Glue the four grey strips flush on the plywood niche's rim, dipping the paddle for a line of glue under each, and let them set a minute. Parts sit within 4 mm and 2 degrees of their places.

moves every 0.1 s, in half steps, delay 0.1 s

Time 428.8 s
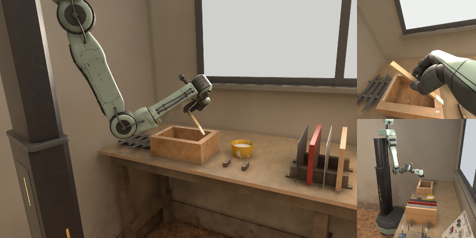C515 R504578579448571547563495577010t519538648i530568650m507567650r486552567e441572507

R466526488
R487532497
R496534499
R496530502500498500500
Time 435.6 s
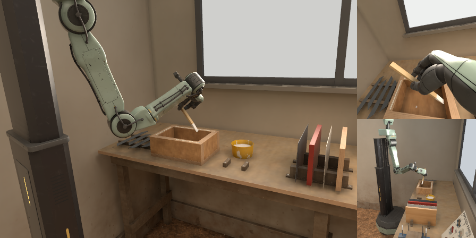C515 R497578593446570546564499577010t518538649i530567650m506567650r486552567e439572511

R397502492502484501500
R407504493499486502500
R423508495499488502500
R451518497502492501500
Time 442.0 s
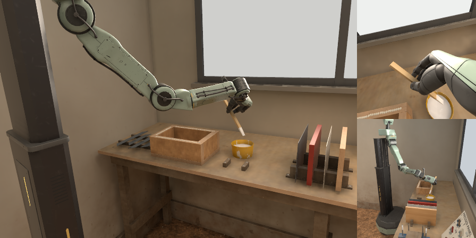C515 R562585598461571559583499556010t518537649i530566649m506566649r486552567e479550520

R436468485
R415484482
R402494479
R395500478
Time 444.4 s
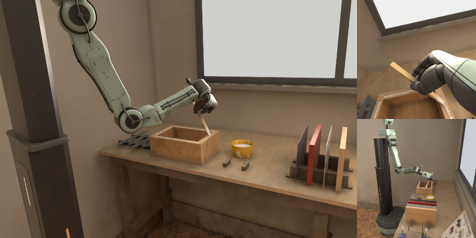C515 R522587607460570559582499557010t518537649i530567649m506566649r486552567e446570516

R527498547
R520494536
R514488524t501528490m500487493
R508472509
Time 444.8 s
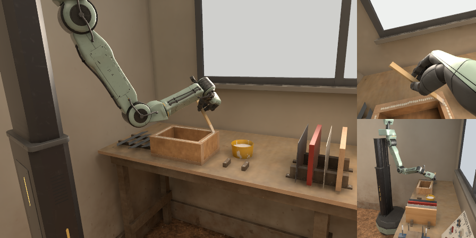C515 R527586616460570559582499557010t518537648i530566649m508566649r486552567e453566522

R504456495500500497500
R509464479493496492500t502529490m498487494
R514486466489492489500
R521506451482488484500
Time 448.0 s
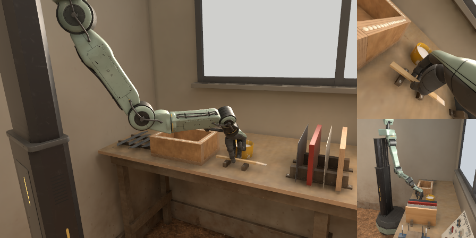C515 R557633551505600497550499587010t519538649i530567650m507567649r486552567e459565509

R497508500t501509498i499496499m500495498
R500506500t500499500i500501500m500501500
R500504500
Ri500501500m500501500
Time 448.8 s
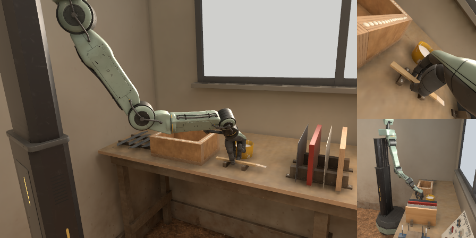C515 R557635551506600498550499587017t519534648i530571650m507570649r486552567e459565509

Rt501492500i501512500m501513500r500497508
Rt501496500r500498508
Rt501500500r500500506
R500496500t500501500r500500504
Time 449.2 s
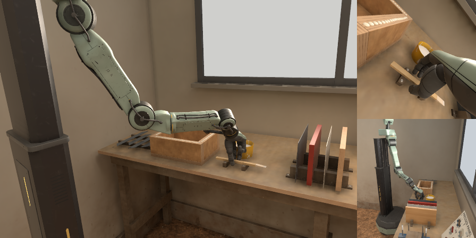C515 R557635551506600498550499587038t520527649i531584650m508584649r486548577e459565509

R500474500
R500446500
R500420500
R500404500
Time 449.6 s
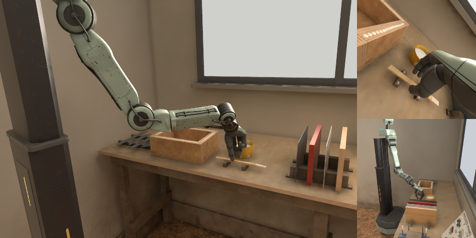C515 R557627551506600498550499587037t520528649i531584650m508584649r486548579e459566509

R496408502
R491424508500496503500
R473450522500490503500
R456474537500486503500
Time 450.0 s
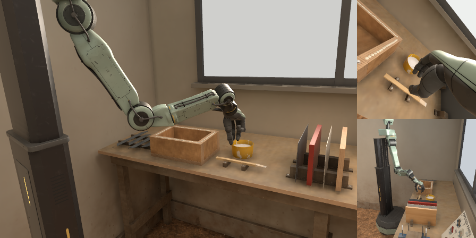C515 R555608553506600498548499588037t520528649i531584650m508584649r486548579e459566509

R435492550500480503500
R422498561500474503500
R416500564500474503500
R416500564500474503500
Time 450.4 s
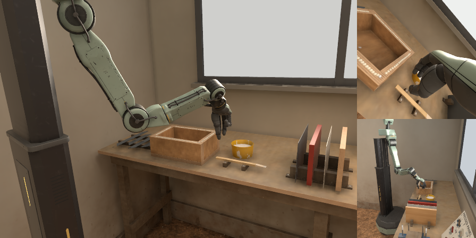C515 R540606564505600499533500594037t520528649i531584650m508584649r486548579e453568511

R416500564500472503500
R416502564500472503500
R418500565500474503500
R416500564500474503500
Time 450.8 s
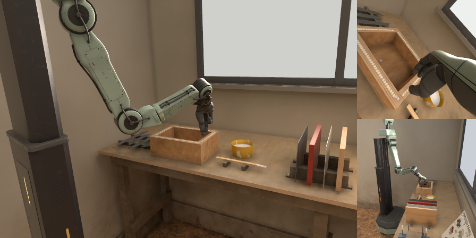C515 R521606579504600499513500599037t520528649i531584650m508584649r486548579e445570514

R418500562502474504500
R418500562501474506500
R418500565500474503500
R418500565500474503500
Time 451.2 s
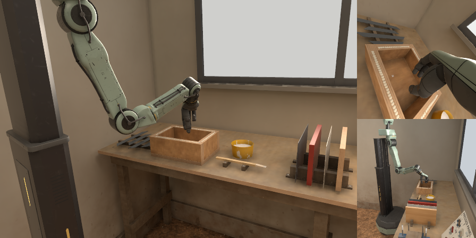C515 R503606593502600499493501600037t520528649i531584650m508584649r486548579e440571517

R416500564502474504500
R418498562502474504500
R418500562500474503500
R419500564500472503500
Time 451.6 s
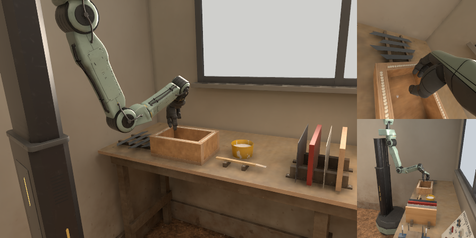C515 R484606607501600499473501596037t520528649i531584650m508584649r486548579e437571522

R418500565502472504500
R418498565502474504500
R419498564502474504500
R418500562500474503500
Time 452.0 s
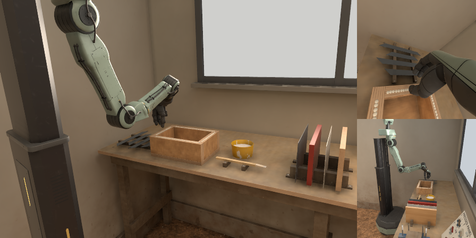C515 R465606622499600499453500588037t520528649i531584650m508584649r486548579e436570529

R419500564500474503500
R418498565502474504500
R418498565502476504500
R418498565503476502500
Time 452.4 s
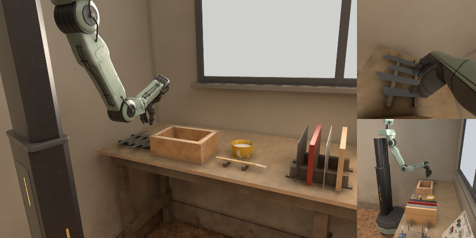C515 R447606636497600499436499577037t520528649i531584650m508584649r486548579e435566540

R419498564502474501500
R420502562500474503500
R425514560502476504500
R434532552503480502500
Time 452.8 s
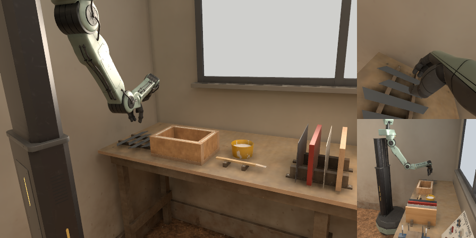C515 R429607650496600498422498563037t520528649i531584650m508584649r486548579e432560553

R452558538502486501500
R471578523502490501500
R490576510
R500562503
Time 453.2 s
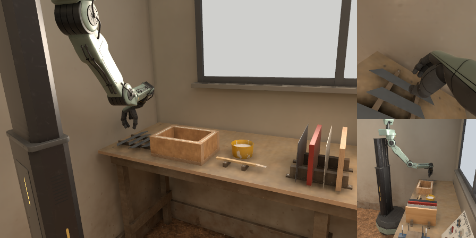C515 R419620657496600497416498554037t520528649i531584650m508584649r486548579e430553563

R504536498
R502512497
hold
R500500500
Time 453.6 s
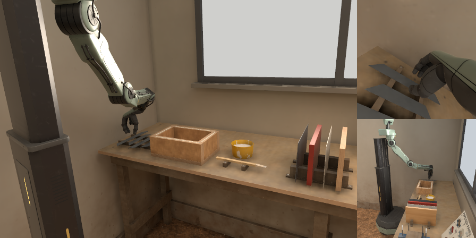C515 R419627657495600498416497554037t520528649i531584650m508584649r486548579e430552565

hold
hold
R503522500
R503542500
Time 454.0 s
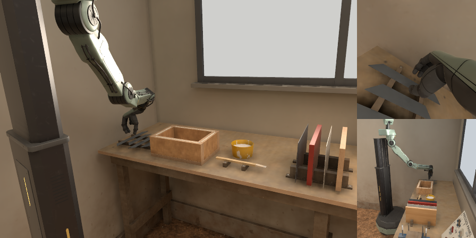C515 R419628658495600499416497554037t520528649i531584650m508584649r486548579e430552565

R502538501
R502526501t500502500i500498500m500499500
R500516500t500505500i500495500m500496500
R498508499500500500500
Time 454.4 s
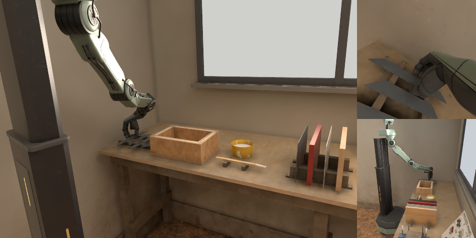C515 R419635657495600498416497554036t520529649i531583650m508584649r486548579e431549568

Rt500504500i500495500m500496500
Rt500504500i500496500m500496500
Rt500499500i500499500m500496500
Rt500503499i500499499m501500500
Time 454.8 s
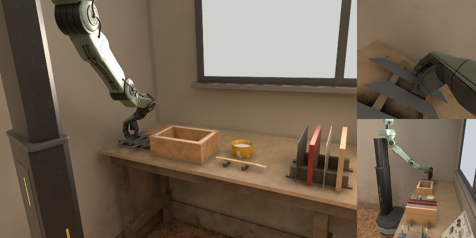C515 R419636657495600498416497554027t520532649i531578650m508579650r486548579e431548569

Rt500507498i499497499m500499499r500500497
Rt501511498i499496499m500499499r500500496
R500496500m500497499
R502480501i499495499m500496499r500500497
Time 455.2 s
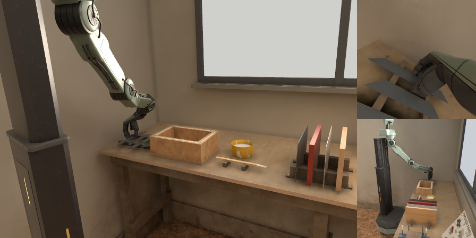C515 R419636657495600498416497554026t520534648i531579650m508580649r486548576e431548569

R500458500t501509498i499494499m500495499r500500497
R501430498r500500497
R501410498r500501497
R504404495500502500500r500501497
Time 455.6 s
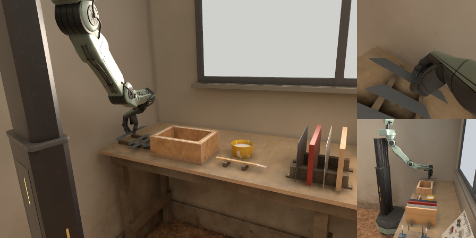C515 R419624657496600499416497554026t520534648i530578650m508579650r486548573e430552565

R510410487499506502500
R525432471499516502500r500501497
R540456455497526500500
R552478444497532500500
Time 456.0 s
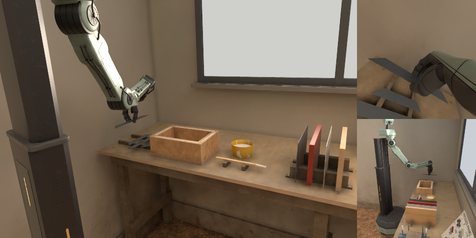C515 R423607653495600499421497562026t520534648i530578650m508579650r486550569e430557558

R555492439499536502500i500494498r500502499
R556502435500536500500
R556504435498536499500
R558502436497538500500
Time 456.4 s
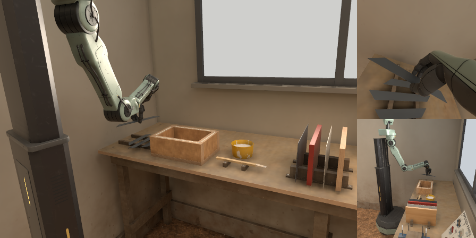C515 R435605639495600501441496580025t520534648i531578650m508579650r486552568e430566541

R558502436499538502500
R558502436500536500500
R558502436498536499500
R555502437498536499500
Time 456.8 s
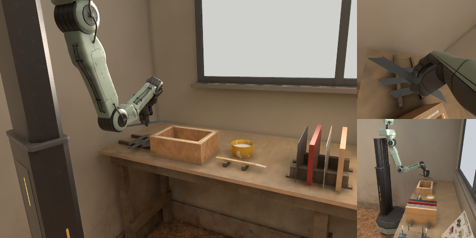C515 R448605625494600502466496594025t520534648i531578650m508579650r486552568e427572526

R556502435498536499500
R558502436498536499500
R557502438498536499500
R557502438498536499500
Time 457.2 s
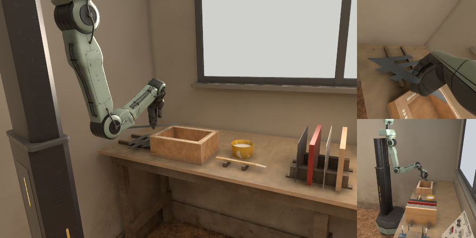C515 R461605611495600503494496600025t520534648i531578650m508579650r486552568e423575514

R558502436498538499500
R558502436498538499500
R555502437498536499500
R555502437498536499500
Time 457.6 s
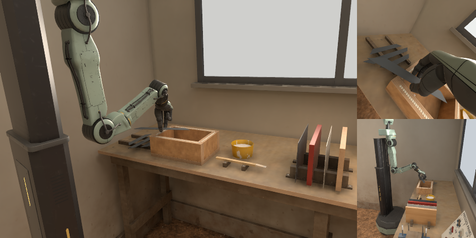C515 R473605596496600504522497597025t520534648i531578650m508579650r486552568e418576505

R557502438498536499500
R554502441498534499500
R549506447498530499500
R534518463498522499500
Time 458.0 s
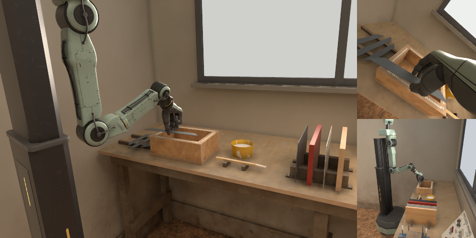C515 R485606583497600505547497588025t520534648i531578650m508579650r486552568e413576500

R518528481498512499500
R507522495
hold
R500500500
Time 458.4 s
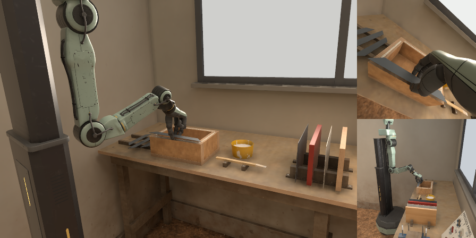C515 R489610579498600505554497584025t520534648i531578650m508579650r486552568e411576498

hold
R500500500
hold
Rt502509498i499495499m499495498
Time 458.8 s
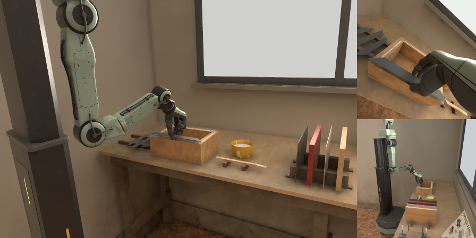C515 R489610579498600505554497584025t520534648i531578650m508579650r486552568e411576498

R499504502497502498500
R499510502497504495500
R499518502
R498522499
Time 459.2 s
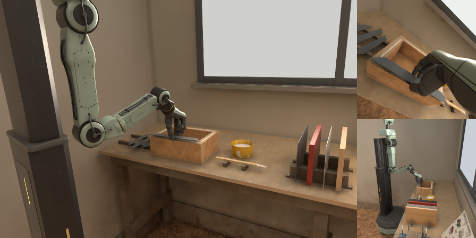C515 R489611579500600503555497583026t520534649i531578650m508579649r486552568e410576498

R498522496
R498518496
R498514496
R497508498t501507498i500496499m500497499
